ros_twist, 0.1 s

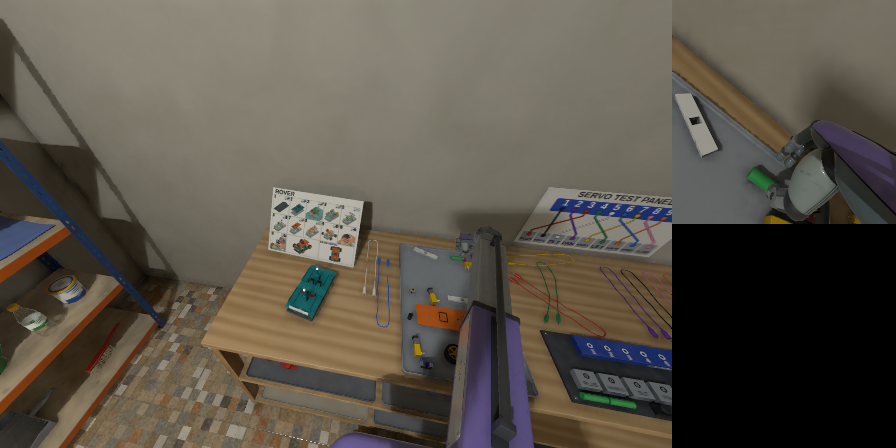R 894 -241 853, 0 0 -100, 100 -1 0, 32, tips 15 24 122, 24 71 123, 6 71 123, -9 31 78, -18 32 70. Base. Camera 45 184 1680, 75 13 -65, 17 -99 0

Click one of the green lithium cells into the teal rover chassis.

twist: {linear: {x: -0.022, y: 0.006, z: -0.090}, angular: {x: 0.00, y: 0.00, z: 0.04}}
gripper: {position: 0.032}
thumb: {thumb_x: 0.000, thumb_y: 0.000, thumb_z: 0.000}
index: {index_x: 0.000, index_y: 0.000, index_z: 0.000}
middle: {middle_x: 0.000, middle_y: 0.000, middle_z: 0.000}
ring: {ring_x: 0.000, ring_y: 0.000, ring_z: 0.000}
little: {little_x: 0.000, little_y: 0.000, little_z: 0.000}
cmd_vel: {linear: {x: 0.000, y: 0.000}, angular: {z: 0.00}}
